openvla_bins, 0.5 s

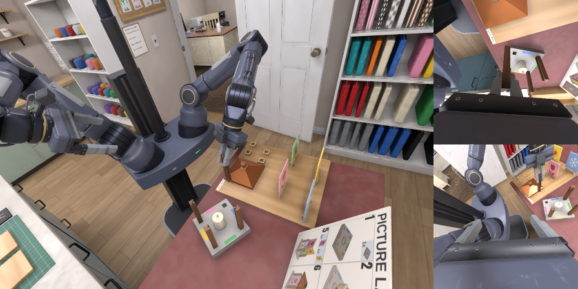R -309 -28 534, 58 6 82, 59 66 -46, 110. L 24 56 666, -20 89 40, 59 43 -68, 15. Base. Camera 663, -18 -75 -63

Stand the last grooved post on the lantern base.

128 128 128 128 128 128 255 111 182 113 133 143 140 1 128 128 128
